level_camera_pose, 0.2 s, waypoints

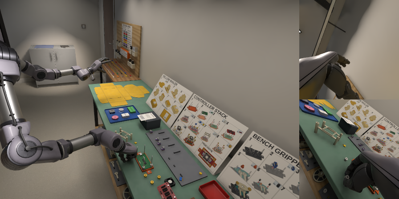R -74 710 700, 0 100 0, 67 0 74, 9, tips 15 34 124, 21 58 125, 5 58 126, -11 40 66, -27 38 59. L -342 439 1495, 62 23 75, -35 94 0, 96, tips 15 12 123, 26 -105 124, 5 -106 125, -16 -106 122, -40 -102 103. Base. Camera 727, 3 44 90, 100 -7 0
R481678425500600500567500574009t500500500i500500500m500500500r500500500l500500500 L414610624562523575465594500096t500500500i500500500m500500500r500500500l500500500 B500500500

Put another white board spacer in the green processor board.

R481678425500600500567500574001t500504500i499494500m500494500
